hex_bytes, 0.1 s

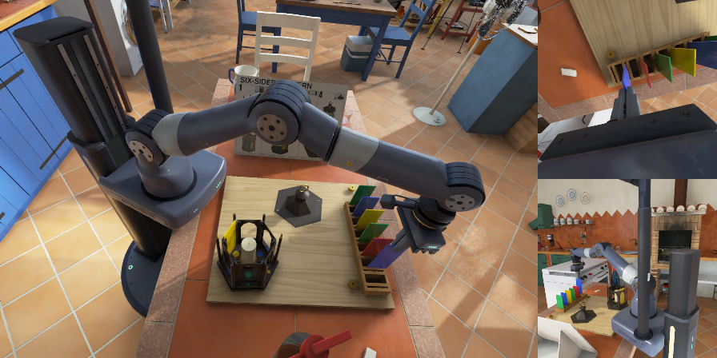R 358 548 289, 0 100 0, 2 0 100, 2. Base. Camera 748, 6 75 66, 100 -8 0

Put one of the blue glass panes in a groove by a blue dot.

83980070F7E480081DFFE800800800
